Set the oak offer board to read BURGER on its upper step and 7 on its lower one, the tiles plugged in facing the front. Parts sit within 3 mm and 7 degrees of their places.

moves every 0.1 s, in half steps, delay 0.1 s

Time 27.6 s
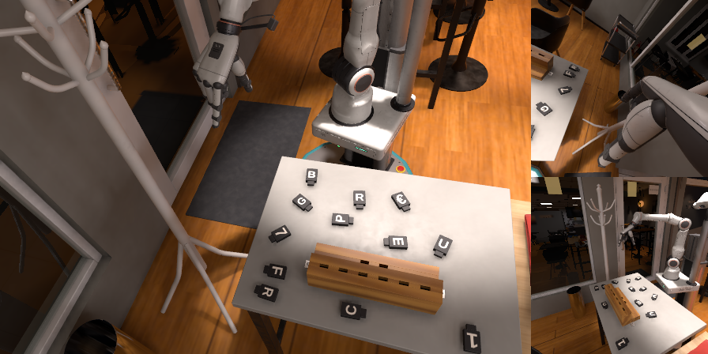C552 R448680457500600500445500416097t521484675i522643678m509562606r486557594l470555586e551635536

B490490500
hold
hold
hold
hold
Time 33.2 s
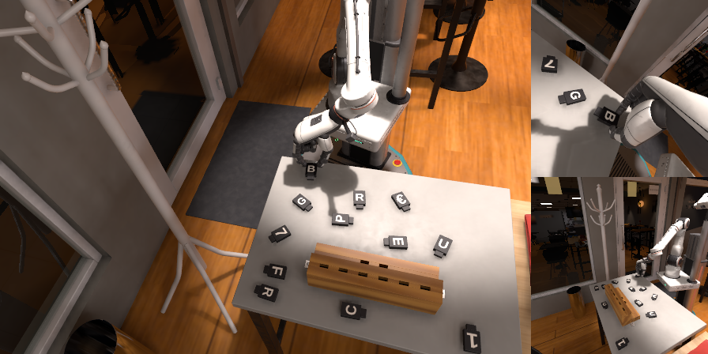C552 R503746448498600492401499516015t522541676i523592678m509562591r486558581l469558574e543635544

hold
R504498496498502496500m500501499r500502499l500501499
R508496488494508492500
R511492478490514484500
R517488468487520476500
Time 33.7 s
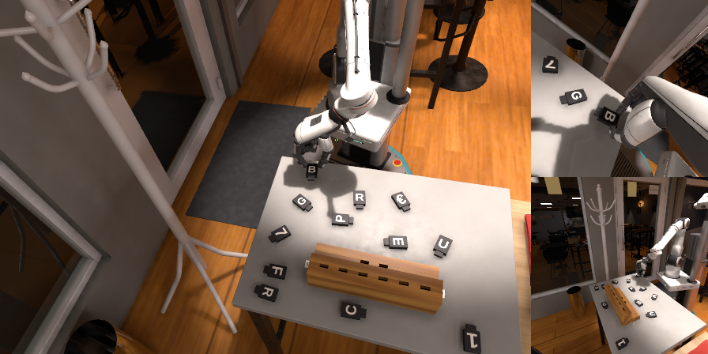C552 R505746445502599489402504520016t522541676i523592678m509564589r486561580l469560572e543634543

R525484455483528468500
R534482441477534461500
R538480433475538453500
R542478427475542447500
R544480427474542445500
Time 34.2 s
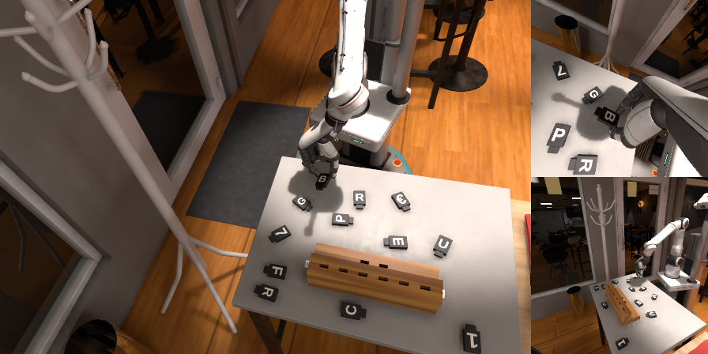C552 R515741429529590466421542544016t522541676i523592678m509564589r486561579l469560572e542634535

R546480425474544443500
R546480427476542441500
R546478425476542441500
R548478423478542441500
R550476421480542439500
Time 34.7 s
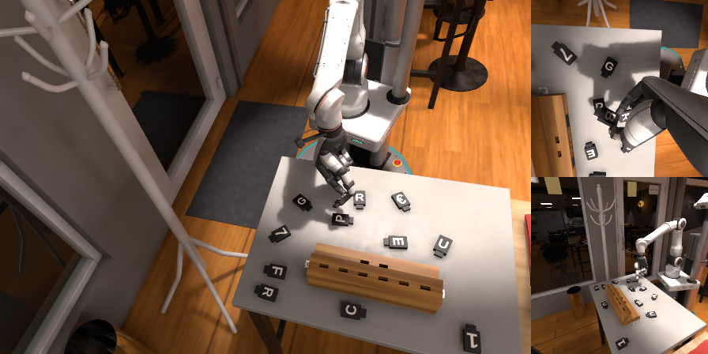C552 R530734406548557433477581553016t522541676i523592678m509564589r486561579l469560572e539635526

R552478419482542436500
R552476419482540438500
R550476421484540440500
R552476423486538438500
R552476425486536440500
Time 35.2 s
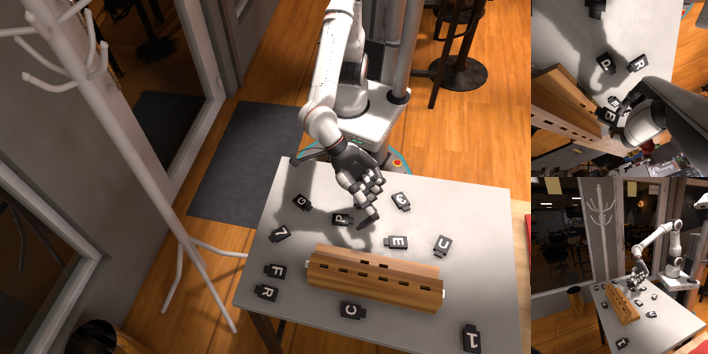C552 R542727383540524411538583540016t522541676i523592678m509564589r486561579l469560572e537636517

R550476425488538444500
R550476427490536444500
R552476429492534444500
R550478427495536446500
R550482427497536446500
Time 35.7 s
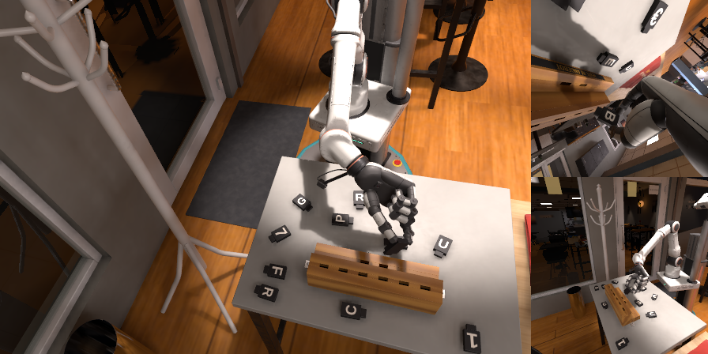C552 R556718358509502400588546508016t522541676i523592678m509564589r486561579l469560572e538640503

R544488435497534450500
R539498445499532454500
R529504457501528462500
R521510469501522472500
R516510482501516480500
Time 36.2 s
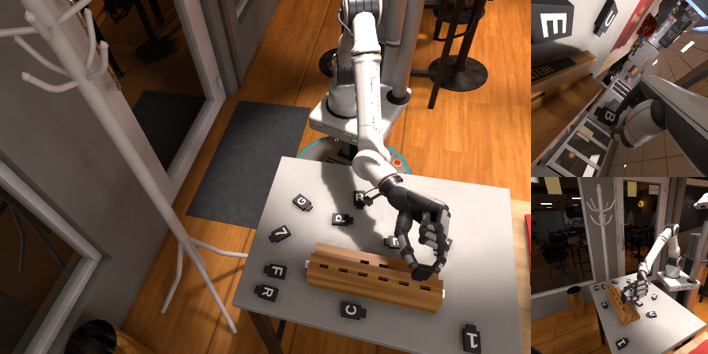C552 R564718341479505402598506479016t522541676i523592678m509564589r486561579l469560572e544645493

R512508490502510486500
R508504498500504492500
hold
hold
R500498502
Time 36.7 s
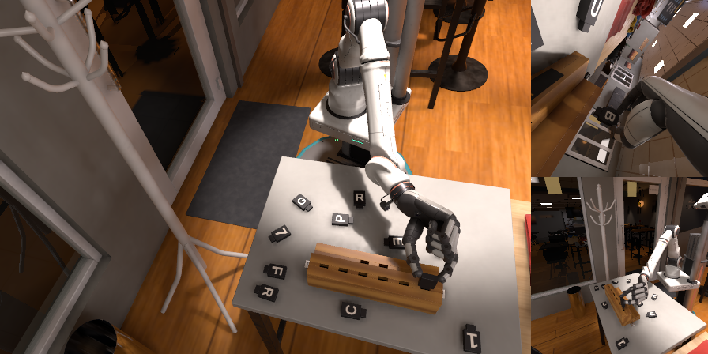C552 R566720339473508404596497473016t522541676i523592678m509564589r486561579l469560572e545646491

hold
R500500504
R502502506500496502500
R504504506500494502500
R502508504
R500508502
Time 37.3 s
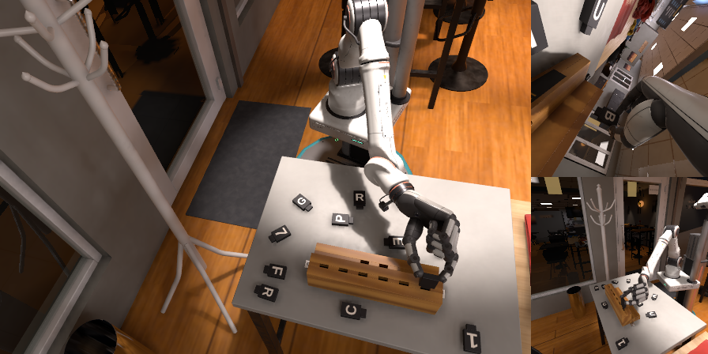C552 R567721339476508403597498475016t522541676i523592678m509564589r486561579l469560572e545647490

R498508502
R498506502t503521494i502478493
R498506504500500498500
R498504504
R498508502500500498500
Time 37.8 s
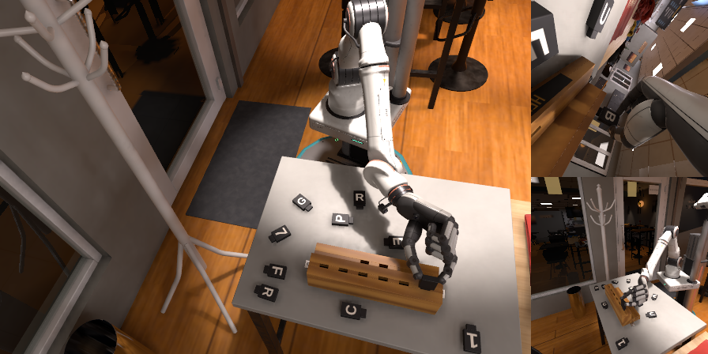C552 R567723339476508403597498475016t522541676i521592677m509564589r486561579l469560572e545647489

R498510502500500496500
R498514502
R498516502500500500500
R498518502
R498518504
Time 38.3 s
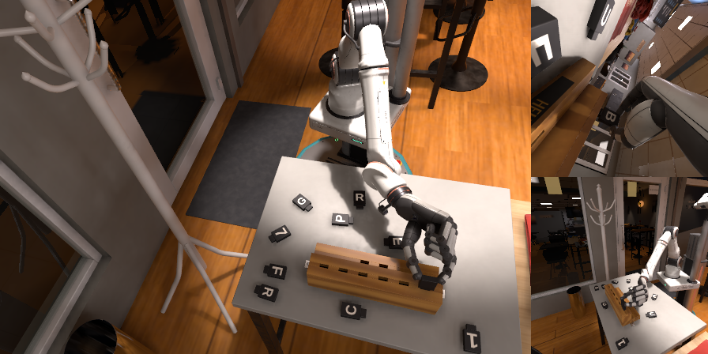C552 R567725339476508403597496475016t520541676i521592677m509564589r486561579l469560572e545648487

R498516504
R498516502
R498516502
R498514502
hold
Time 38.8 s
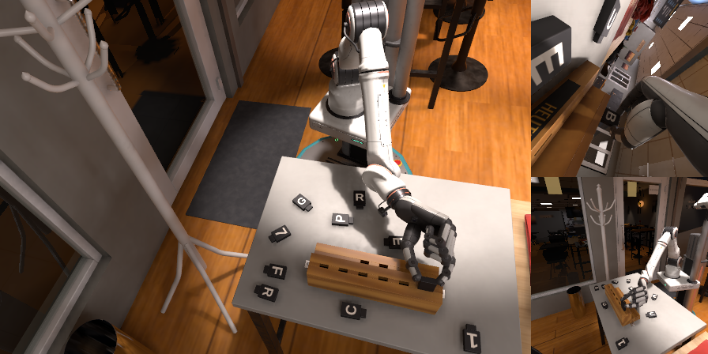C552 R567727339476507403597495475016t520541676i521592677m509564589r486561579l469560572e545649486

Rt507521494
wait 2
R498508502t504511498i502489497
R498504502500500500500t499500500i500499500
R498500502t500499500i500501500
R498496500t500499500i500501500
R498484502t501498500i500501500
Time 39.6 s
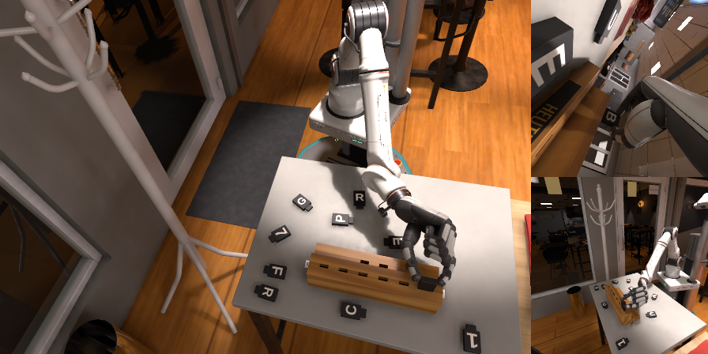C552 R567727339476507403597496476019t519539676i521594678m509564589r486561579l469560572e545649486

R498474502t500498500i500502500
R500470506498492506500t501493500i500506500m500497504r500497504l501498504
R500472508496482512500i500506500m500499505r500495505l500498504
R498478514497472522500m500499508r500498508l501497508
R499484520497464530500m500500509r500499505l501499504
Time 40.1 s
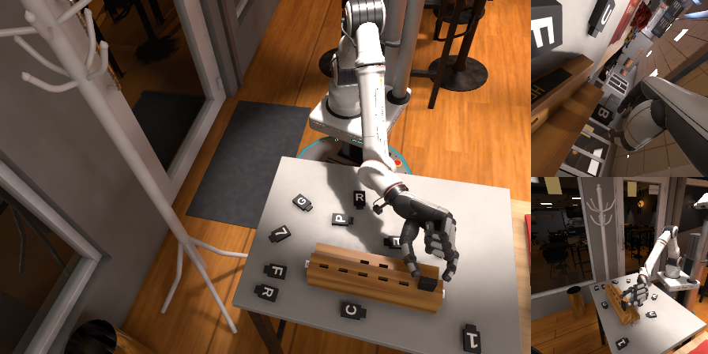C552 R567720341487504401599505487028t520532676i521601678m509563594r486557585l469557577e542647490

R501492524499458534500t501499501m500500509r500500504
R501502526501454536500m500500503r500500503l500500502
R503508526501454536500m499500503r500500503
R505512526503456538500m499500503r500500503l500500502
R507514526507456540500r500500503l501500502
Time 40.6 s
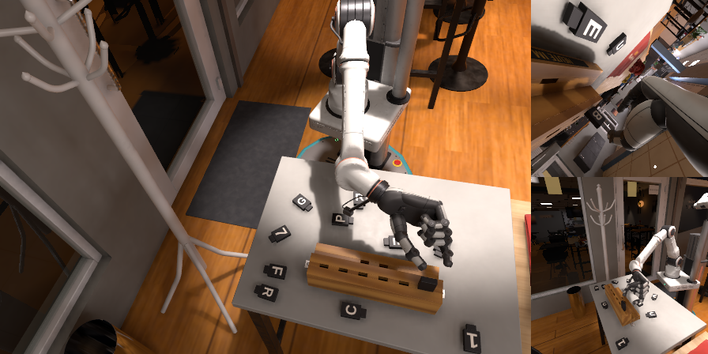C552 R571721348527506404588538527029t521531677i521602678m509562603r486557591l469556581e537647489

R509516526509454542500m500500502r500500503l501500502
R511518526509454546500
R513518528511456548500l500499502
R517516530513456552500
R519516529514454556500
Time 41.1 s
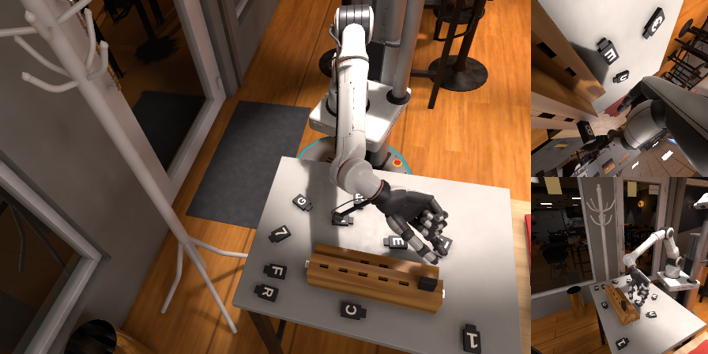C552 R575728356556532424546565561029t521531677i521602678m509562605r486557594l469556584e537651484

R523516529514456560500l501500500
R525520529516458562500
R529518529516460564500
R533520531514462568500
R537520531512464570500
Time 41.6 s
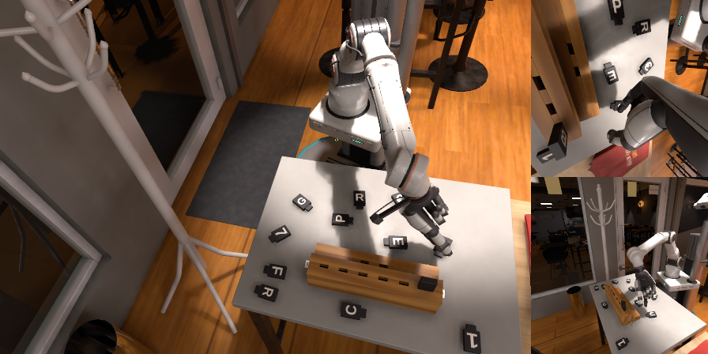C552 R582736366550573453478563575029t521531677i521602678m509562605r486557594l470556584e549657476

R539522531512466572500
R543524533512468574500
R543528533510470572500
R541530531508474566500
R537528529506478558500
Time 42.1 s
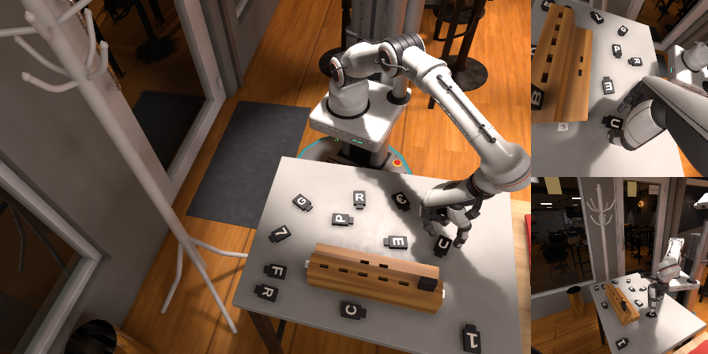C552 R589744375505595470426524563029t521531677i521602678m509562605r486557594l470556584e571669471

R531522523503482546500
R524518517503488534500
R516512512503494522500
R508506508500496510500
hold
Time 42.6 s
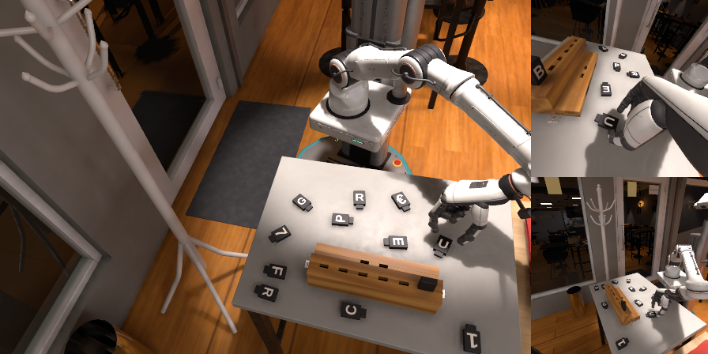C552 R594748378482594471417501555029t521531677i521602678m509562605r486557594l470556584e582677470

R500498504500500500500
hold
hold
R498506504502500502500
R496514506
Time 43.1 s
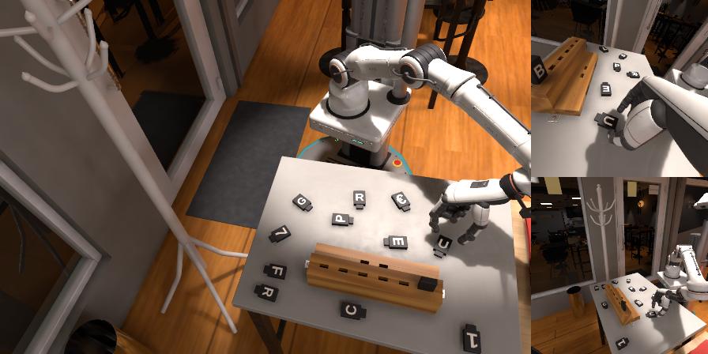C552 R594749379481594472417500555029t521531677i521602678m509562605r486557594l470556584e582678470

R498522506
R498522504t500502500
R498516502t500505500i500496500
R498512504t500505500
R498506502i500496500
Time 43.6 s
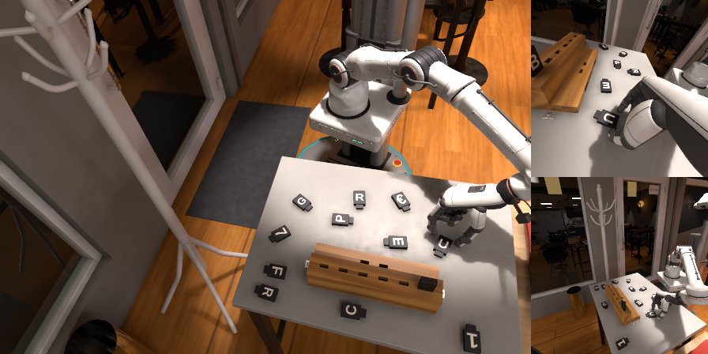C552 R593754379481594472417499555024t521535677i522600678m509562605r486557594l470556584e582678470

Ri500499500
Rt500507499i500494499m500500498r500500498l500500499
R498502504502502502500t501512497i501489498m500500495r500500496l500500496
Rt501520495i502482496r500500496l501500496
Rt501522494i503479494m500500495r500500496l501501496
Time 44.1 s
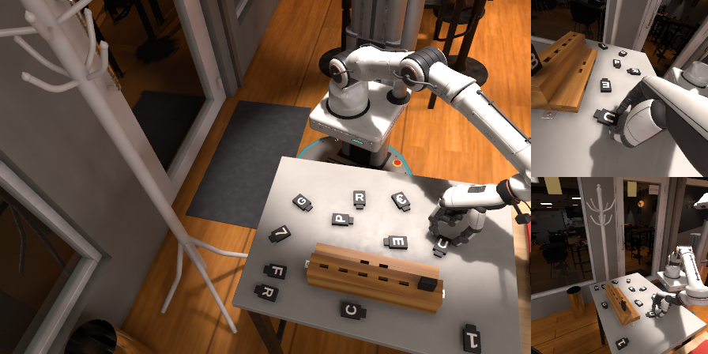C552 R594754379480594473417499556015t522542676i522594677m509562601r486557591l470556581e583679469

R498500502m500500496r500500496l501501496
R498498502t501522494i503479494m500500496r500500496
R498492502m500500496r500501496l500501497
R498482502m500500496r500501496l500501497
R498472502t501514497i501486497m500500496r500501496l500501497
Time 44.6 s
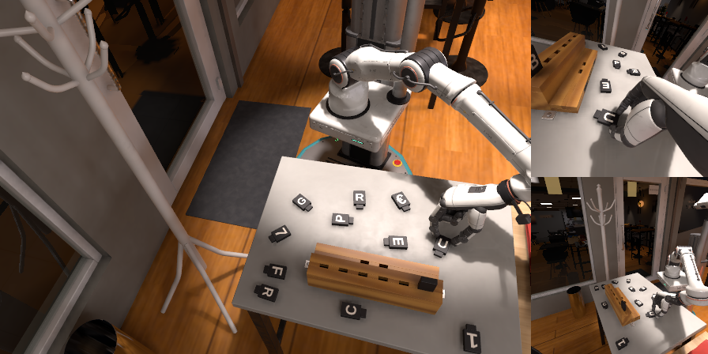C552 R593753379480594473417498556014t522542676i522593677m509562594r486557584l470558576e583679469

R498470502t501508498i501492498m500500496r500501496l500501497
R498472504i501492498m500501497r499501497
R498476504m500502498r499502498l500501498
R500486502
hold
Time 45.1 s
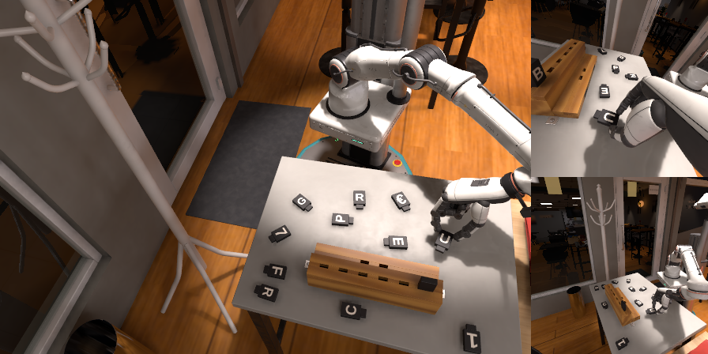C552 R593746379480594473417499556016t522541676i522594677m509564589r486559580l469559572e582678470

Rr500502499
hold
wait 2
R498498504
R496496504
hold
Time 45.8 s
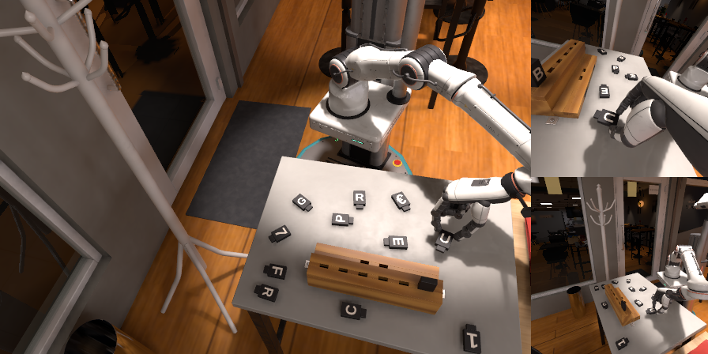C552 R593746379480594473417498556016t522542676i522594677m509564589r486561579l469559572e582678470

hold
hold
R496496502498504496500
R492492502494510494500
R484486504488520490500t501510498i501490498
R478482505484528484500t501509498i500491498
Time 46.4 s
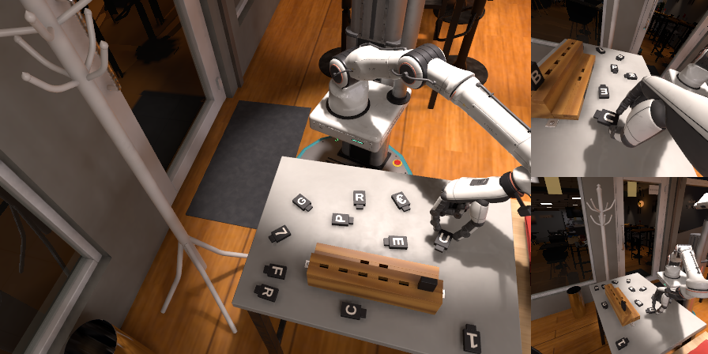C552 R592745379481594471420503560016t522542676i522594677m509564589r486561579l469559572e580675471

R470476505479540479500t501510498i501490498
R466470503477550475500t502512497i502487497
R462466501477558469500t501515496i502485496
R458466499479562463500t501517495i502483495
R454462495483562456500t502520494i503480494
